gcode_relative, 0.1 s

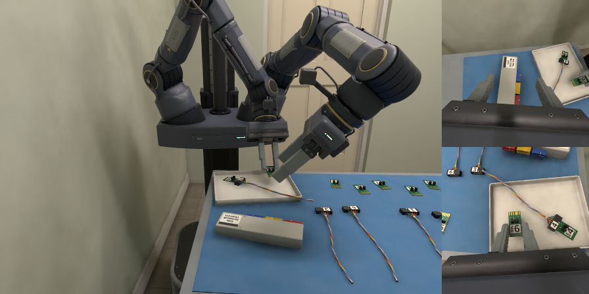R 397 122 47, 59 0 -81, 2 -100 1, 23. L 627 99 151, -22 -63 -74, -94 33 0, 75. Camera 1121 -28 374, -94 2 -35, 3 100 -3

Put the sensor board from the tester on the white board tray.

T1 G91 G1 X-0.4 Y-0.1 Z-6.0 A0.0 B-0.3 C0.0 S0.0
